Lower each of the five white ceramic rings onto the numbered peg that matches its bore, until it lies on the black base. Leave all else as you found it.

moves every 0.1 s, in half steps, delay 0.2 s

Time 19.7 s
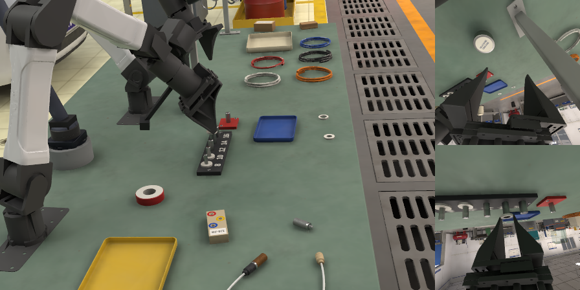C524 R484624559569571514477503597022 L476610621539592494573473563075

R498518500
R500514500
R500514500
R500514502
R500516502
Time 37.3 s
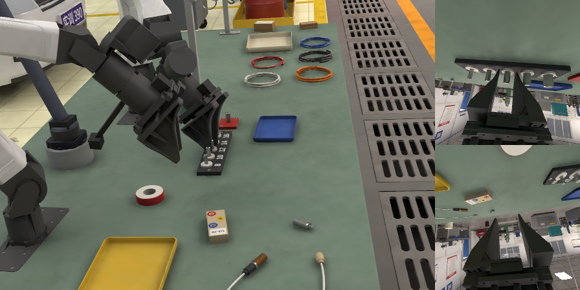C524 R470609495570571498497505600041 L482633547556580477537500593030

L500462500
L498442498
L496430506500500500511
L487424517
L476428534
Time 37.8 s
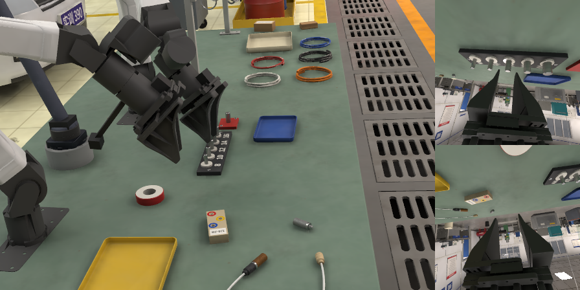C524 R470609495570571498497505600041 L482625547556580477537500593031

L462432551
L460448555
L467468546
L480486529
L491496515
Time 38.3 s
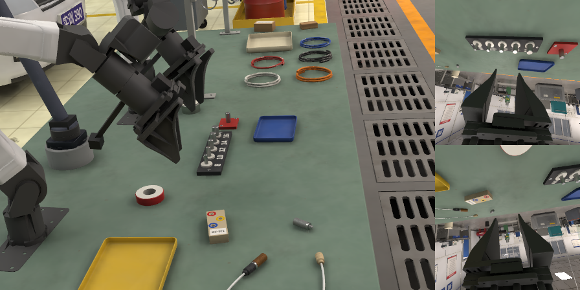C524 R470609495570571498497505600041 L474610557555580477538500593041

L498498506498500500500
hold
hold
hold
hold
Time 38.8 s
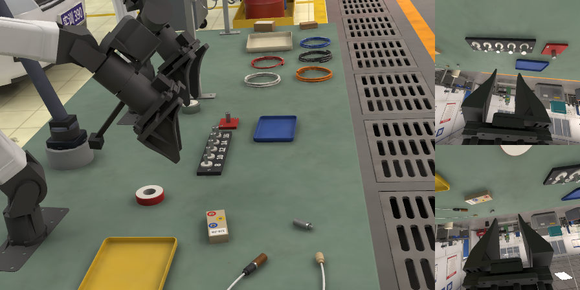C524 R470609495570571498497505600041 L473609559555580477538501593041

hold
hold
hold
hold
hold
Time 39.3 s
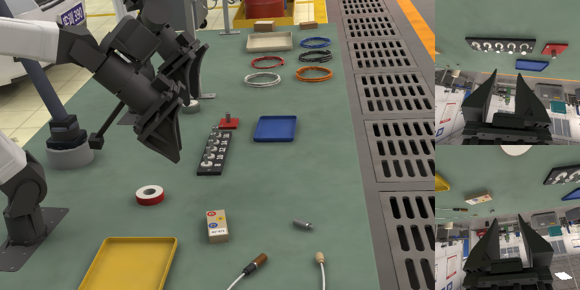C524 R470609495570571498497505600041 L473609559555580477538501593041

hold
hold
hold
hold
hold
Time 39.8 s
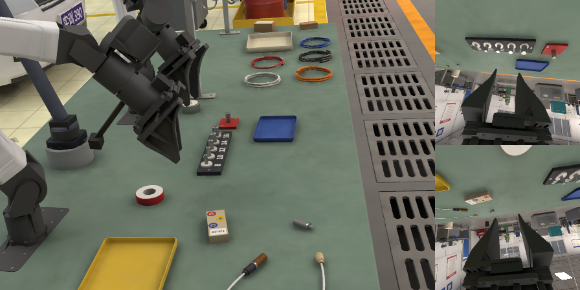C524 R470609495570571498497505600041 L473609559555580477538501593041

done
